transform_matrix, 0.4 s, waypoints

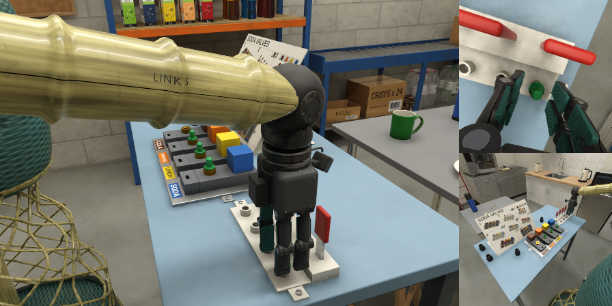R 621 -616 51, 0 0 -100, 4 -100 0, 43. Base. Camera 445 -998 405, 23 88 -42, 96 -27 -4
matrix: 0.999 0.039 0.001 0.621 0.039 -0.999 -0.004 -0.616 0.001 0.004 -1.000 0.051; gripper: 0.043
base: 0.000 0.000 0.000

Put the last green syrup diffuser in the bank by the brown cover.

matrix: 0.999 0.038 0.004 0.622 0.038 -0.999 -0.003 -0.617 0.003 0.004 -1.000 0.047
